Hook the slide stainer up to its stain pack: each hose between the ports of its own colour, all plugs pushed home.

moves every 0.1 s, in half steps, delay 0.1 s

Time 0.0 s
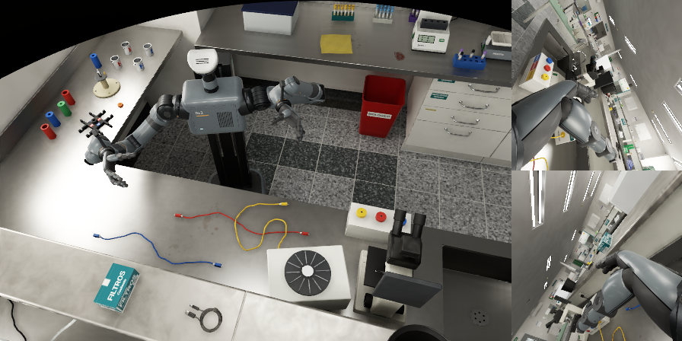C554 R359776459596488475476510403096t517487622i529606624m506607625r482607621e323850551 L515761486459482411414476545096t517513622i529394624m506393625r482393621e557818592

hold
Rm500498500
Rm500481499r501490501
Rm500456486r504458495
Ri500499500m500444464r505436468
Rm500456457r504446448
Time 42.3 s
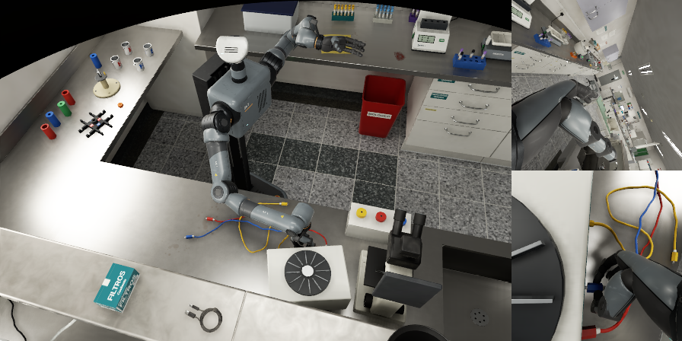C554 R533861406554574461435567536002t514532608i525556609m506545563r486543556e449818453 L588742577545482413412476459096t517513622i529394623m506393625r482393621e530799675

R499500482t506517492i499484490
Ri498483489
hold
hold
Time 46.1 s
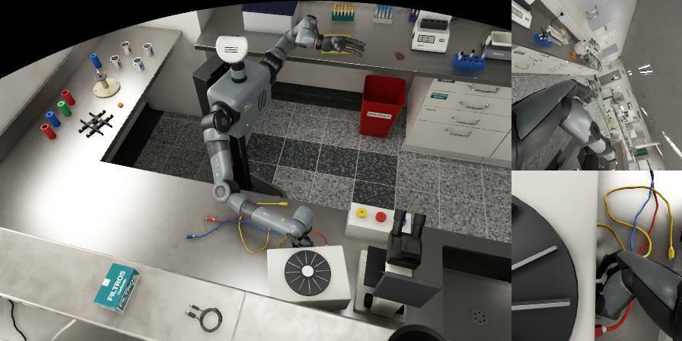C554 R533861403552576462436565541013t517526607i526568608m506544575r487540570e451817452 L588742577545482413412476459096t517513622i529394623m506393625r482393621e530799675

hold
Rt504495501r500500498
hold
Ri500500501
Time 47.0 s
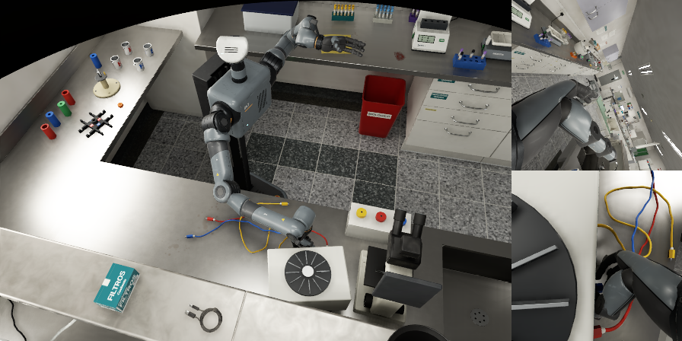C554 R534861403552576462436565541014t518525606i526567609m506544575r487540566e451817452 L588742577545482413412476459096t517513622i529394623m506393625r482393621e530799675

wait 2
Rt503497500
R499498496
R499498508t502497500
R499500520502504500500
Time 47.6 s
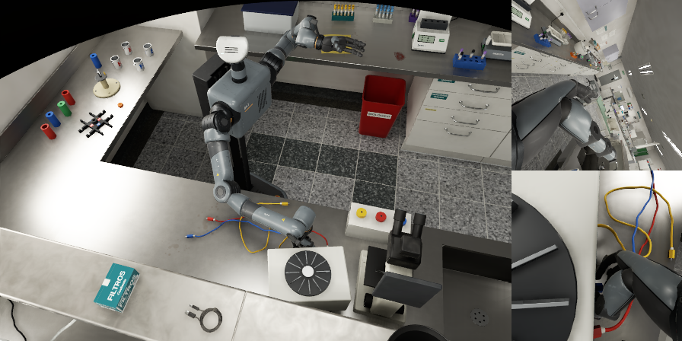C554 R534861404552576461436565541014t519524606i526567609m506544575r487540566e451817453 L588742577545482413412476459096t517513622i529394623m506393625r482393621e530799675

R499502529t501497500
R499500533502504500500t498502501
R502500522t498503501r500500501
R501500508
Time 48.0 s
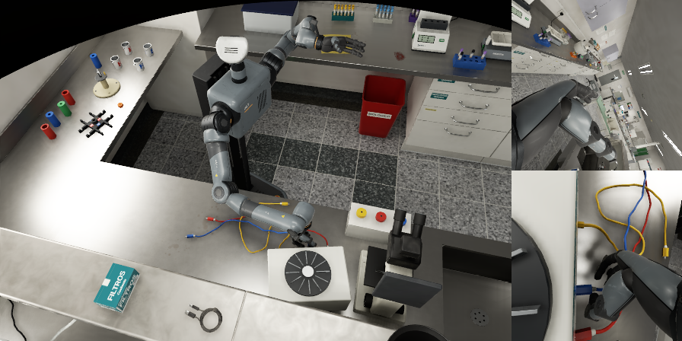C554 R533861409551576461437565543016t519523607i526567609m506544575r487540566e449818453 L588742577545482413412476459096t517513622i529394623m506393625r482393621e530799675

hold
Rt499501500
hold
R499500496
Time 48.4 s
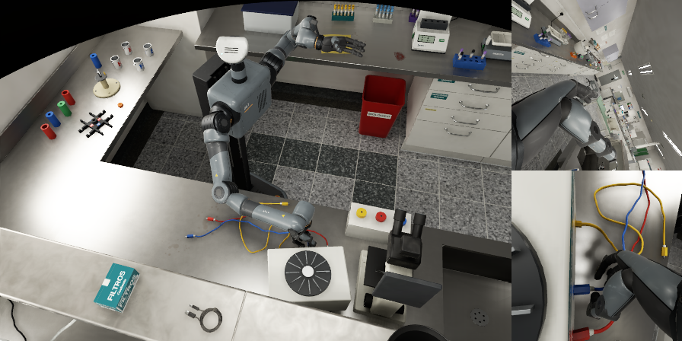C554 R534861409551576461437565544013t518526607i526567609m506544575r487540567e449818453 L588742577545482413412476459096t517513622i529394623m506393625r482393621e530799675

R501500494t500502500i500497499
Rt500504500i499495499
Rt500504500i499495500
Ri500495500
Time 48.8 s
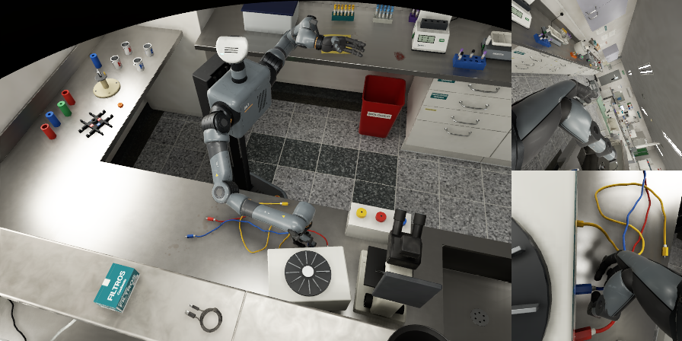C554 R534861408551576461437564544009t517528607i525564609m506544575r487540567e450818453 L588742577545482413412476459096t517513622i529394623m506393625r482393621e530799675

Rt500502500i500495500
Rt500502500i499495500
Rt500502500i500495500
Rt500503500i500495500
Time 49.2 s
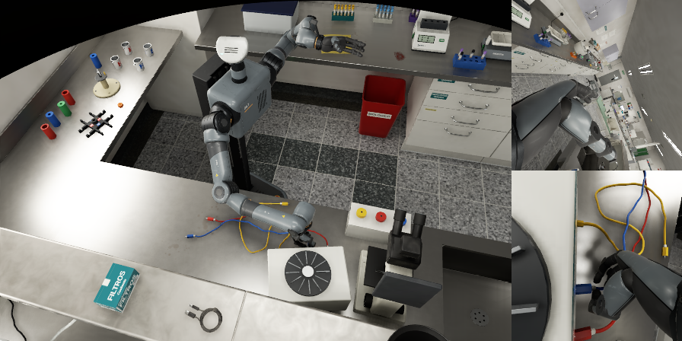C554 R534861409551576461437565544002t517531608i525557609m506544575r487540567e450818453 L588742577545482413412476459096t517513622i529394623m506393625r482393621e530799675

Rt500503500i500495500
Rt500504500i500495500
Rt500499500i500495500
Rt500501500i500499500
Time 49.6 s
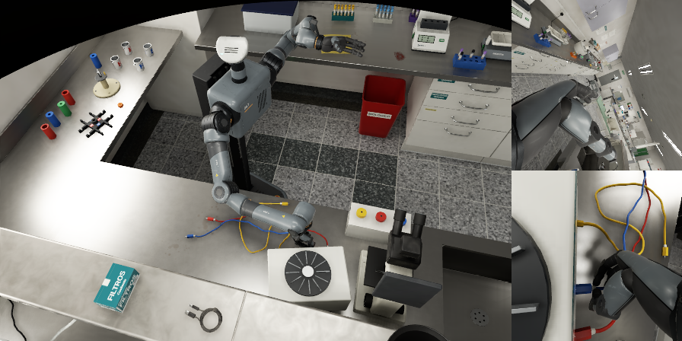C554 R534861408551576461437565544000t517533608i524552609m506544575r487540567e450818453 L588742577545482413412476459096t517513622i529394623m506393625r482393621e530799675

Rt501506498i500495497m500500499r500500498
Rt501508497i500495496m500500497r500500497
hold
R498500502t501508497i500494497m500500497r500500497
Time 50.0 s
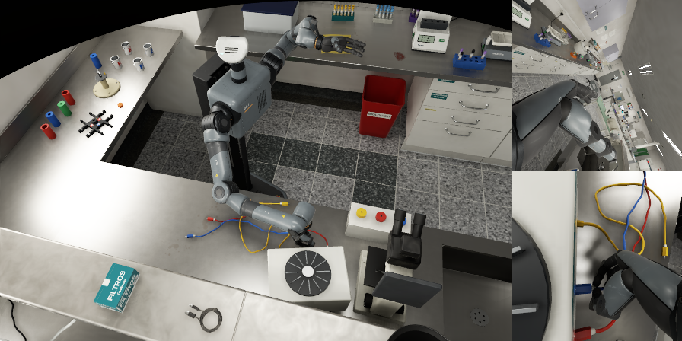C554 R534861408551576461437565544000t517534608i524551609m506544573r487540565e450818453 L588742577545482413412476459096t517513622i529394623m506393625r482393621e530799675

Ri499493496m500500497r500500497
R498500500t501509496m500500497r500500497e501506504
R497500496t501510495i499492495m500500497r500500497
R497500492m500500497r500500497
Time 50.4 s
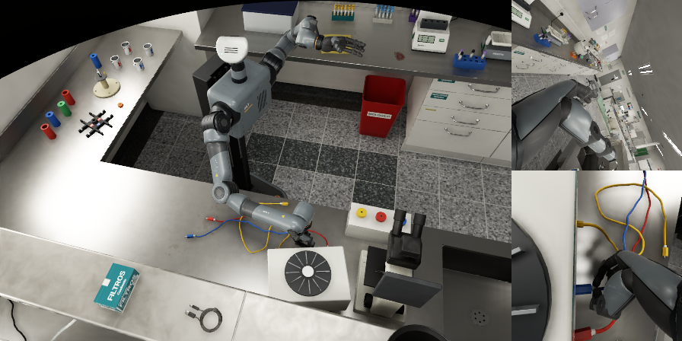C554 R534861408551576461437565544000t517534608i524551609m506544569r487540561e450819454 L588741577545482413412476459096t517513622i529394623m506393625r482393621e530799675

R498500488498502500500t502511495i499491494m500500497
R498500486t503511495m500500497r500501498
R497500484t503512495i499490494m500501498
R497500482i499489493r500502499
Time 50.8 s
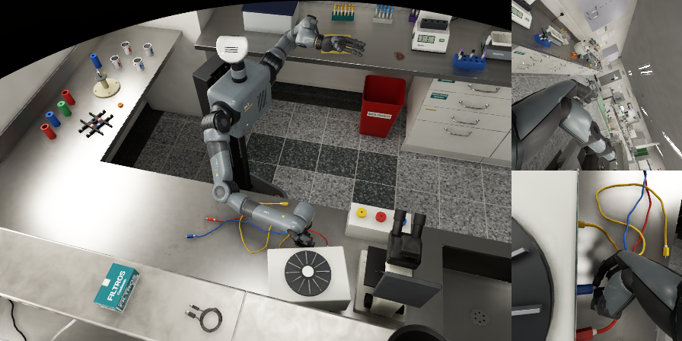C554 R534861408551576461437565544000t515535608i524551609m506544566r487541559e450819453 L588742578545482413412476459096t517513622i529394623m506393625r482393621e530799675

R497500480498502500500t504513494r500501500
R496500478i499487492
R495502479t504514493i499487491 L498500490
Ri499486491
hold
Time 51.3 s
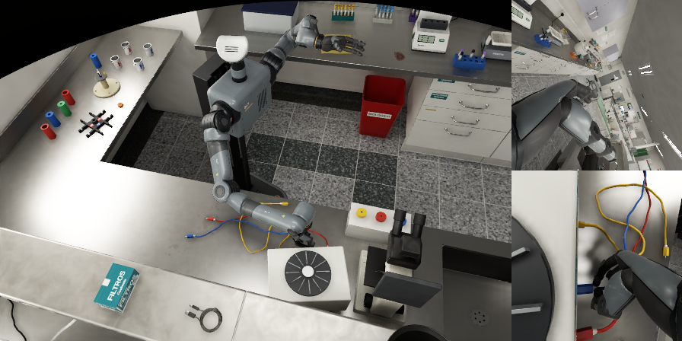C554 R534861408551576460437565543000t515536608i524552609m506545565r487542558e450818453 L588742578546482413412476459096t517513622i529394623m506393625r482393621e530799675

Rt504515492i499485490r500500499
R495502485
R496502490500500500500t505516491i499484489m500500499
R497502496 L499498492
R498500502502498500500t505518490i499483488r500501499
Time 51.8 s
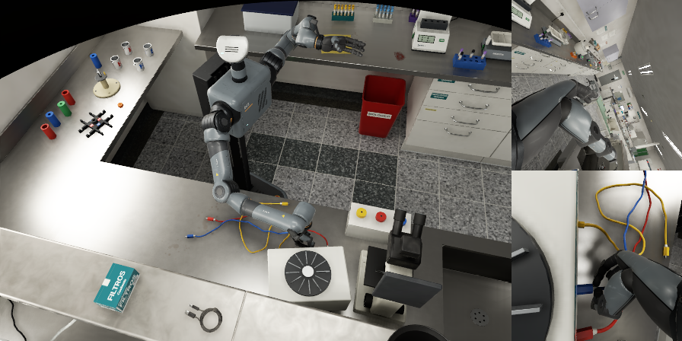C554 R534861408551576460437565543000t515536608i524551609m506545565r487542558e450819453 L588742577545482413412476459096t517513622i529394623m506393625r482393621e530798675

R501500506
R499500508
R501500508 L499500504
hold
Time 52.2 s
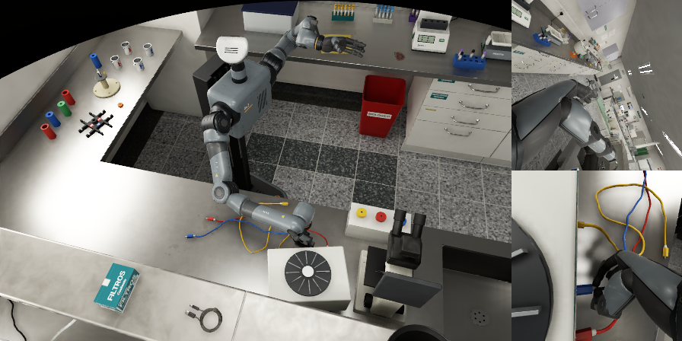C554 R533861408551576461437564544000t515535608i524550609m506545564r486543557e449819453 L588742576545482413412476459096t517513622i529394623m506393625r482393621e530798675

hold
L501500504
hold
R501498504
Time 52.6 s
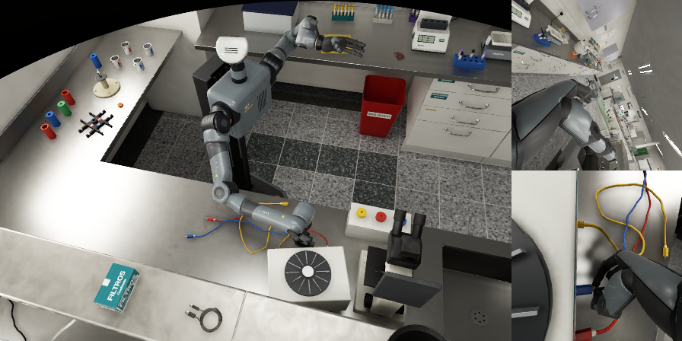C554 R533861408551577461437564544000t515535608i524550609m506545564r486543557e450819453 L588742576545482413412476459096t517513622i529394623m506393625r482393621e530799675

R498498500m500500499
Rt504512493i500491492m500500501r500499502
R498498500t502500499i500506498m500500506r500499505
R498498500t502490500i502516499m500498509r500498509 L500500498
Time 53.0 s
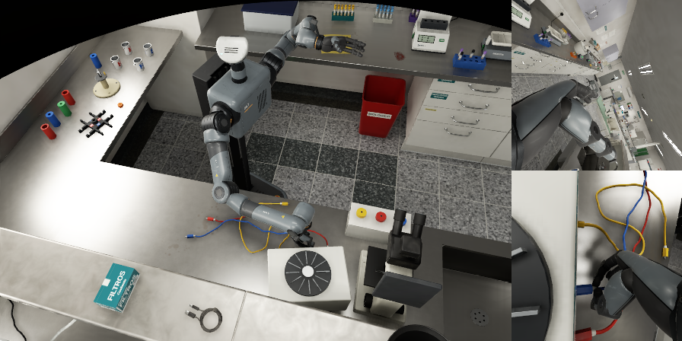C554 R533861408551577461437564544000t515535608i524551609m506545564r486543557e450819453 L588742577545482413412476459096t517513622i529394623m506393625r482393621e530799675

R498498502500502500500t502488501i502518500m500499508
R498500500t501487501m500500506r500499505 L498498500
Rt500495500i500505501
Rt500499499
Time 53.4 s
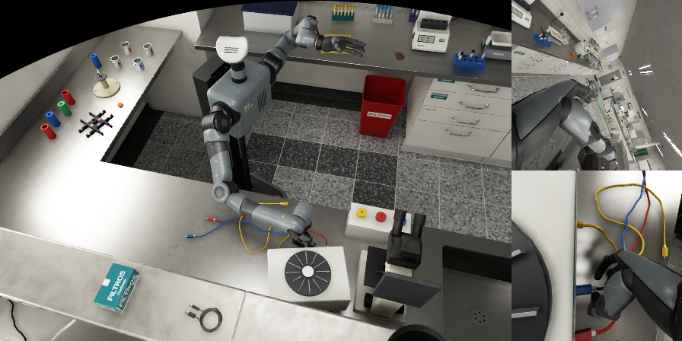C554 R533861408551577461437564544016t517523609i526569609m506543574r487541566e449819453 L588741577545482413412476459096t517513622i529394623m506393625r482393621e530799675

R498496502t500502499i500499500
R490482512
R481466519
R484456515
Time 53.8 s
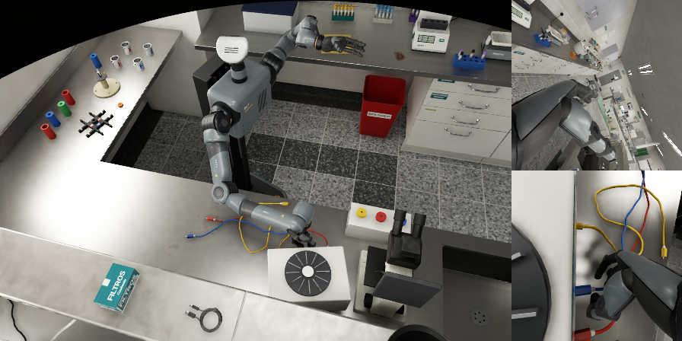C554 R532858410551577461437564544015t517524608i526568609m506544575r487541566e447818453 L588741577545482413412476459096t517513622i529394623m506393625r482393621e530799675

R491456508
R498472502
R500492500500500500500
hold
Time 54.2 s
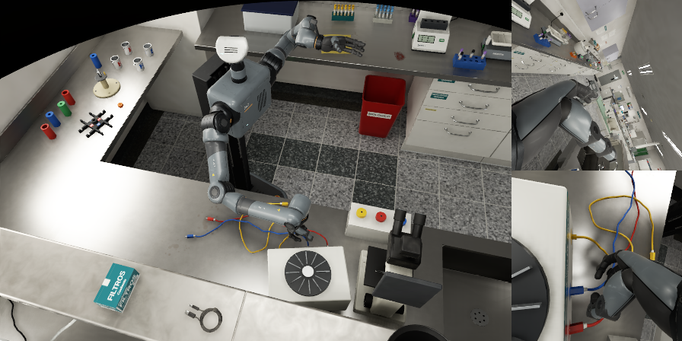C554 R530851411551576461437564544015t517525608i526568609m506544575r487541566e446816452 L588741577545482413412476459096t517513622i529394623m506393625r482393621e530799675

hold
hold
R502498502498498500500
R509494507494492501500
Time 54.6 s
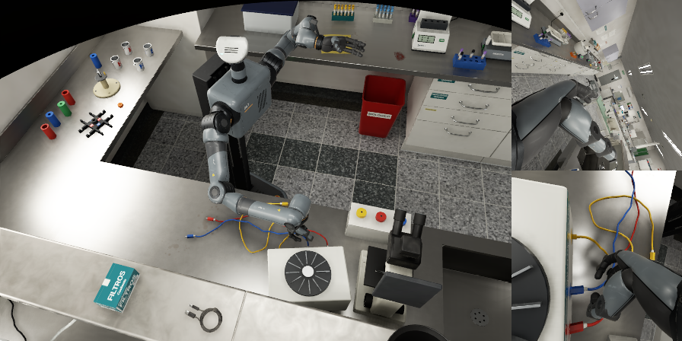C554 R530851411551576461437565544015t517525608i526568609m506544575r487541566e446816452 L588741577545482413412476459096t517513622i529394623m506393625r482393621e530799675

R519490515488486504500e503486493
R528486524481478505500e506478489
R536482533477470508500e508474489
R537482541473464510500e511474490
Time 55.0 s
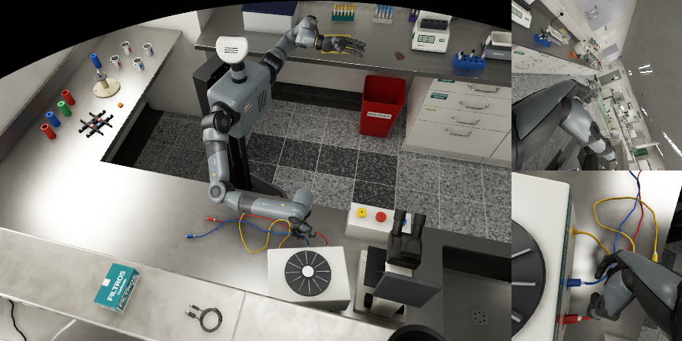C554 R535849415554574459431567528015t517525608i526568609m506544575r487541566e447812450 L588741577545482413412476459096t517513622i529394623m506393625r482393621e530799675

R539486550467458511500e510470488
R536492561466452514500e510464486
R532498570466446516500e510460486
R522506573464442518500e510458488 L500500500
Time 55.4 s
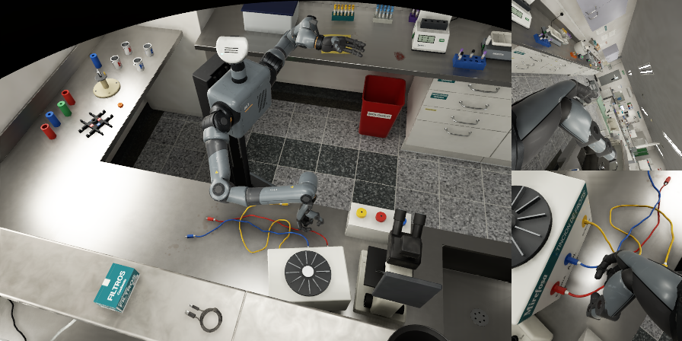C554 R543846427561569462422561487015t517525608i526568609m506544575r487541566e449805447 L588741577545482413412476459096t517513622i529394623m506393625r482393621e530799675

R507518578465442522500e506458489
R492528578467442524500e504454489
R478536577472442525500e500454490
R461542573476444526500e496452490
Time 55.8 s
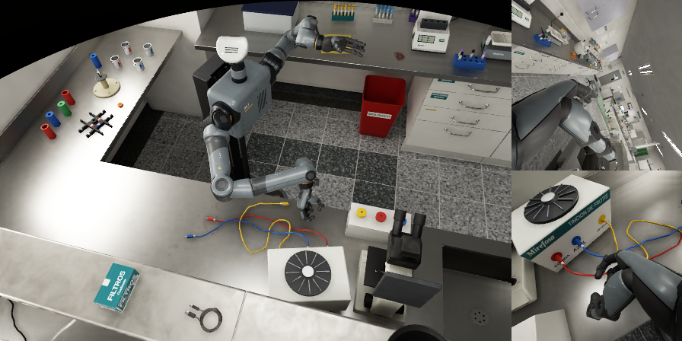C554 R545850442565570470428543446015t517525608i526568609m506544575r487541566e450798445 L588742577545482413412476459096t517513622i529394623m506393625r482393621e530799675

R448546567480448528500e495456493
R437546563484450529500e491456493
R428546556488454528500e487462496
R423542551490460526500e491462497
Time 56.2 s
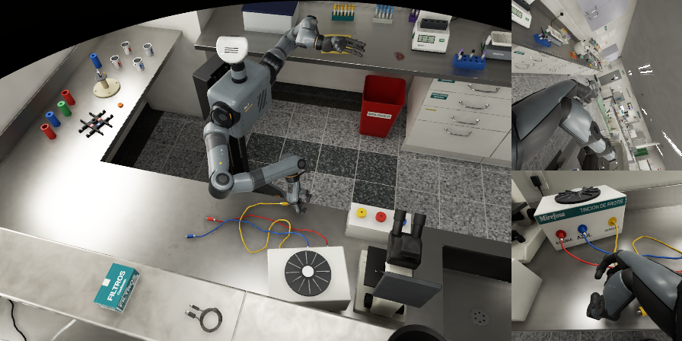C554 R534859457559579483451519415015t517525608i526568609m506544575r487541566e449788444 L588741577545482413412476459096t517513622i529394623m506393625r482393621e530799675

R426534544494466523500e489468498
R431528538498472523500e488474500
R438524532499476520500e492478499
R448518527501482516500e490484500
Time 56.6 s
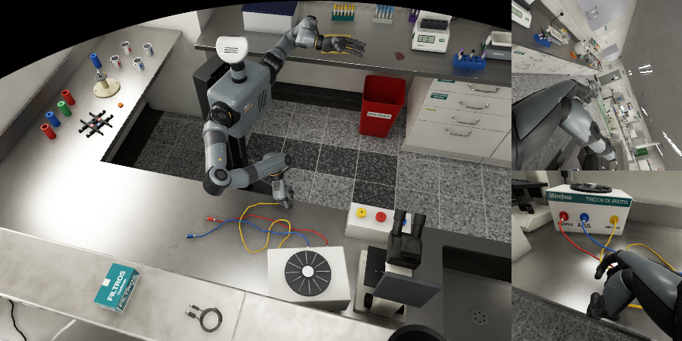C554 R517868467547588493473507404015t517525608i526568609m506544575r487541566e447781443 L588742577545482413412476459096t517513622i529394623m506393625r482393621e530799675

R460512519500488510500e494488501 Le500500500
R475506510499492506500e498490500
R491502506
hold
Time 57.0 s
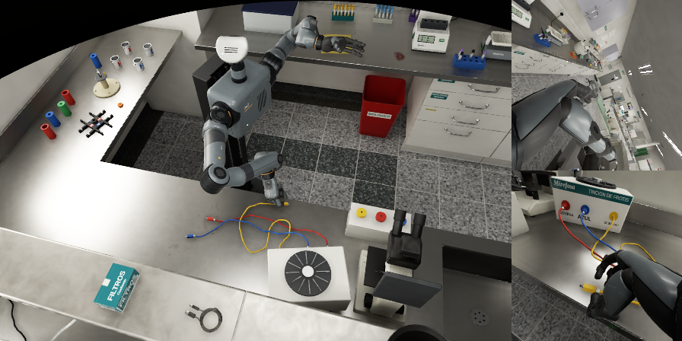C554 R508870472540592498483505402015t517525608i526568609m506544575r487541566e445778443 L588741577545482413412476459096t517513622i529394623m506393625r482393621e530799675

hold
hold
R505514491
R510528484502500500500
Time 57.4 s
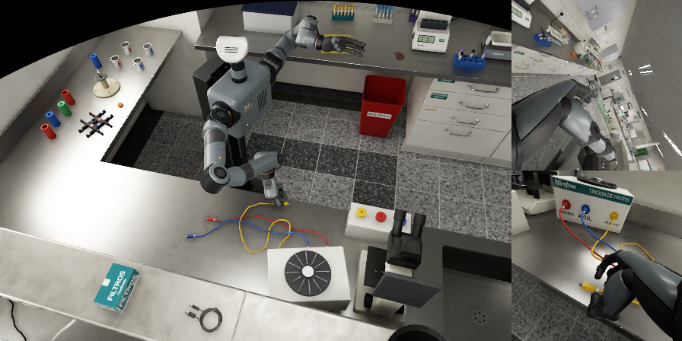C554 R508871472540592498483505402015t517525608i526568609m506544575r487541566e445778443 L588742577545482413412476459096t517513622i529394623m506393625r482393621e530799675

R508530487
R505526491
R504524497
R500520500
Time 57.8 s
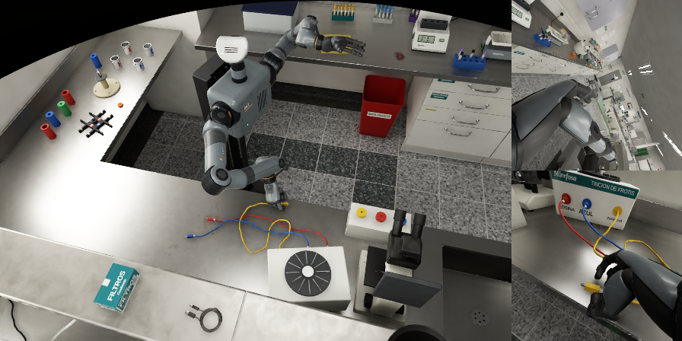C554 R510877469540592499483506402015t517525608i526568609m506544575r487541566e447782443 L588742577545482413412476459096t517513622i529394623m506393625r482393621e530799675

R498510500
hold
R500504498500500502500t500501500i500497500
Rt500503500i500495500
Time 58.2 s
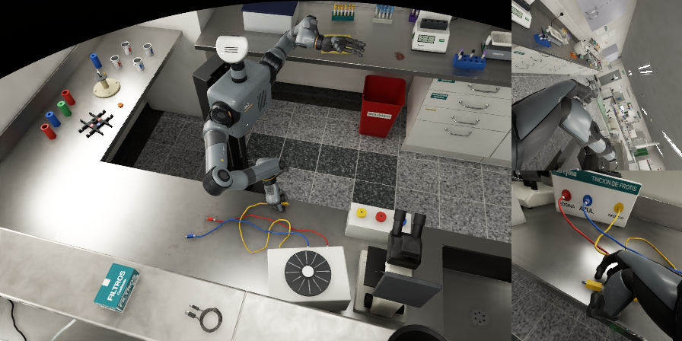C554 R510879470540591499483506402014t518525607i526568609m506544575r487541566e447783443 L588742577545482413412476459096t517513622i529394623m506393625r482393621e530799675

hold
Rt499504501i499495501
Ri499495501
hold
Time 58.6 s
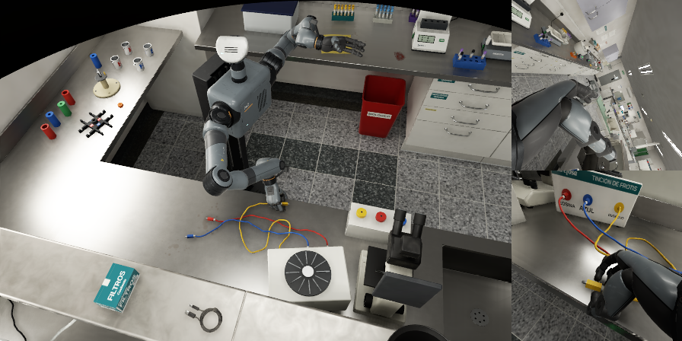C554 R510879470540592499483506402010t518527607i525563609m506544575r487541566e447783443 L588742577545482413412476459096t517513622i529394623m506393625r482393621e530799675

Rt499503501i499495500
Rt499499500i500499499
Rt500501499i500497498m500500499
Rt500503499i500495497m500500497r500500497
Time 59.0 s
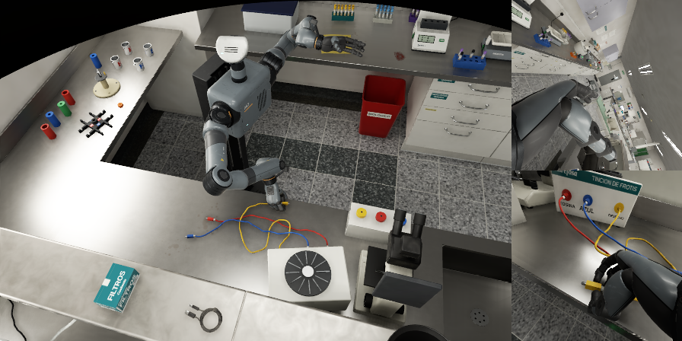C554 R510879470540592499483506402006t518529607i525559610m506544575r487541566e447782443 L588742577545482413412476459096t517513622i529394623m506393625r482393621e530799675

Rt500505499
Rt500505499i500494497m500500497
Rt500505499m500500497r500500497
Rt500505499i500494497m500500497
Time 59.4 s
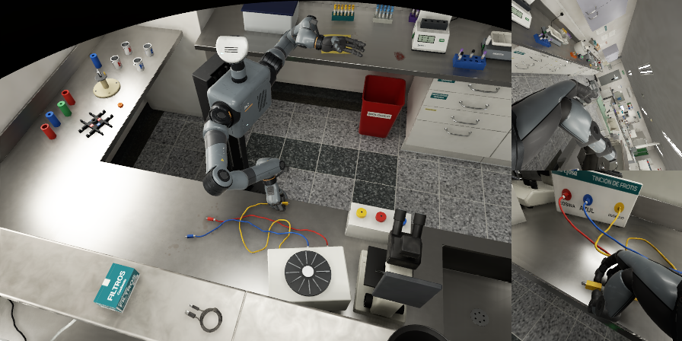C554 R510879470540592499483506402005t518530607i525558608m506544572r487541564e447783443 L588742577545482413412476459096t517513622i529394623m506393625r482393621e530799675

Rm500500497r500500497
R498502498t500507498i499492496m500500497r500500497
R498496498t501512496i499488494m500500497
R500490498t502515493i499485491m500500497r500501498
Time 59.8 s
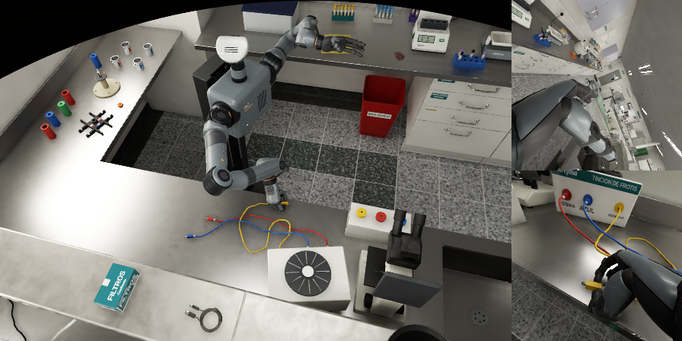C554 R510879470540592499483506402004t518530607i525557608m506544568r487541560e447782443 L588742577545482413412476459096t517513622i529394623m506393625r482393621e530799675

R500482500t503514494i499487493m500500497r500501498
R500474500t503511496i499491496m500500497r500501498
R500470500t503508497i499494498m500501498r500501498
R500470500m500501498
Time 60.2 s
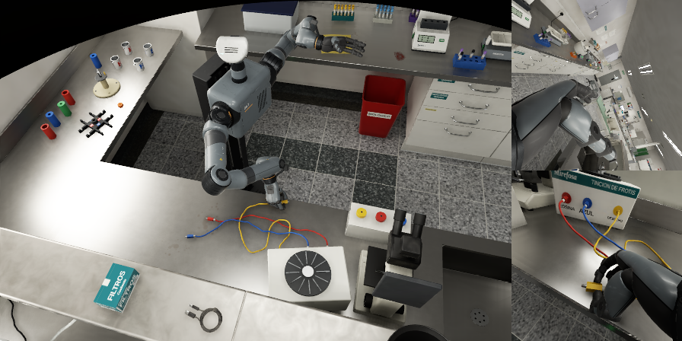C554 R510875469540592499483506402003t515530607i525555608m506544565r487542558e446780443 L588742577545482413412476459096t517513622i529394623m506393625r482393621e530799675

R500482500m500501499r500501499
hold
R500500500
hold
E502500
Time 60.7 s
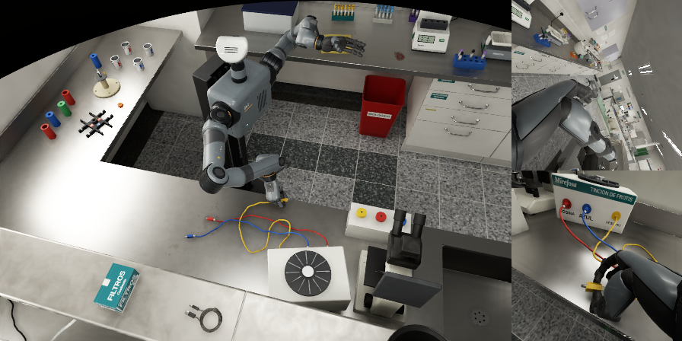C554 R510871469540592499483506402004t516530608i525556609m506545563r486543556e444778443 L588742577545482413412476459096t517513622i529394623m506393625r482393621e530799675

E517498
E545493
Rt504509496 E580487
E610482
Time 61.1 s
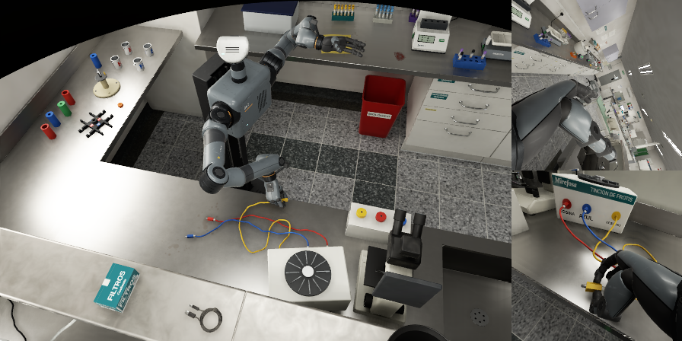C554 R510871469540592499483506402004t516530608i525556609m506545563r486543556e444778443 L588742577545482413412476459096t517513622i529394623m506393625r482393621e530799675

E629480
E634479
E624481
E599484
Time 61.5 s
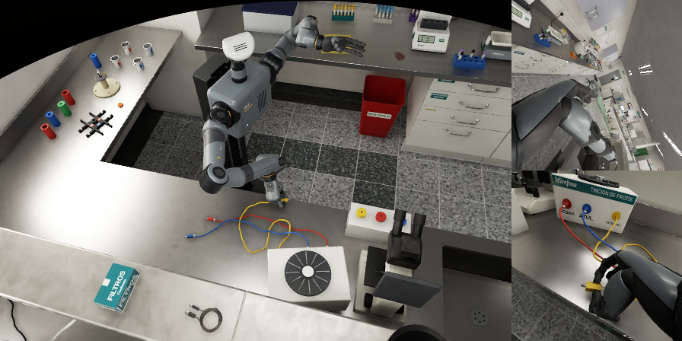C554 R510871469540592499483506402004t516530608i525556609m506545563r486543556e444778443 L588742577545482413412476459096t517513622i529394623m506393625r482393621e530799675

E563490
hold
hold
hold
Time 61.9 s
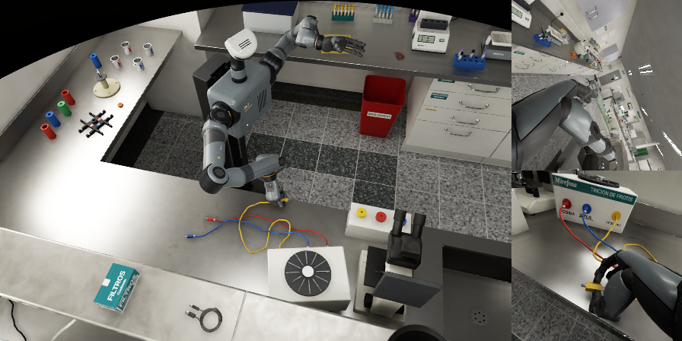C554 R510871469540592499483506402004t516530608i525556609m506545563r486543556e444778443 L588742577545482413412476459096t517513622i529394623m506393625r482393621e530799675

hold
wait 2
R517484491496492504500
R534468482490484510500
R550460476486480514500
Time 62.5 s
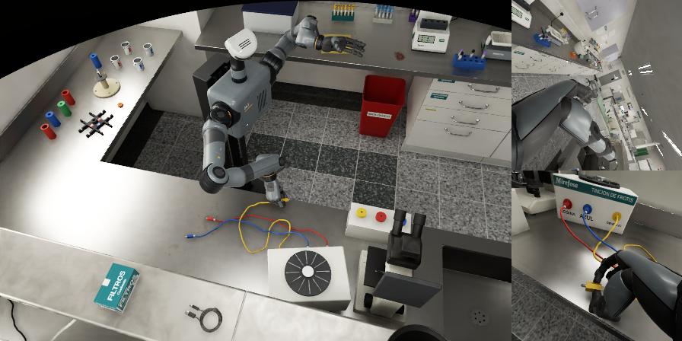C554 R511870469538592499485505401004t516530608i525556609m506545563r486543556e445777443 L588742577545482413412476459096t517513622i529394623m506393625r482393621e530799675

R559458473483478517500
R563460472481476520500
R564460470481476520500
R563462472479476519500
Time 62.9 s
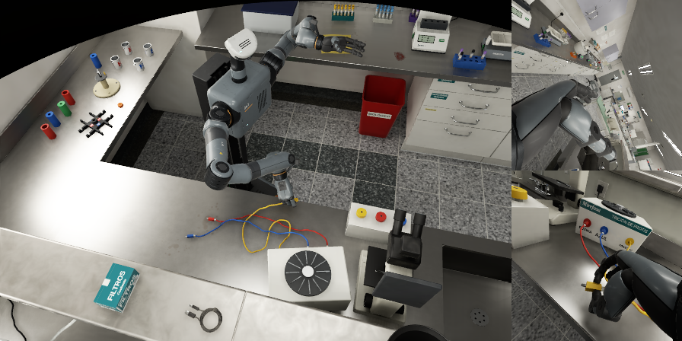C554 R523862463527596493502492400004t517530608i525556609m506545563r486543556e451772444 L588742577545482413412476459096t517513622i529394623m506393625r482393621e530799675

R562464473479478519500e547476512
R560466475478478520500
R560466475476478519500
R560468475476480519500t504509495
